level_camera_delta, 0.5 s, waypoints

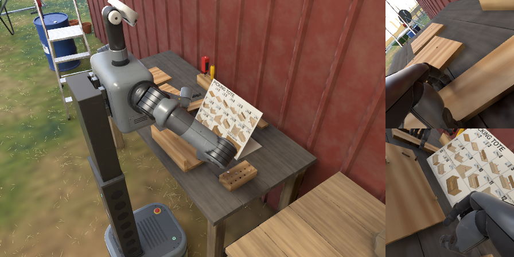R 77 1173 1155, 1 100 3, 33 -3 94, 7, tips 17 30 124, 25 63 125, 6 44 75, -13 40 67. L -87 1251 1634, 1 100 0, 48 0 -88, 80, tips 17 1 124, 28 -93 125, 6 -99 125, -17 -97 121. Base. Camera 2048, -1 66 76, 100 1 0

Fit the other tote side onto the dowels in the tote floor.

R500500500500500500501t501500500i501501500m500500499r500500500 L500500500500500500494t499498500i500501500m500509500r500508500 B500500500
